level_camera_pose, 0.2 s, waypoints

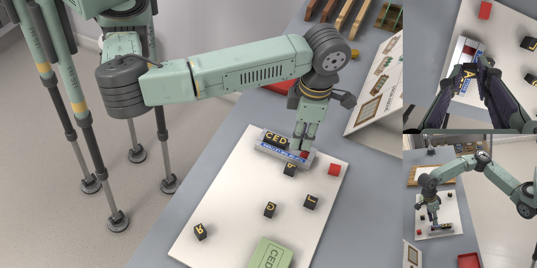R 220 694 567, 1 100 -1, -15 0 -99, 23. Base. Camera 786, 0 77 64, 100 0 0
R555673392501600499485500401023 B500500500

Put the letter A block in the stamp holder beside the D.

R553675395500600500456500410019
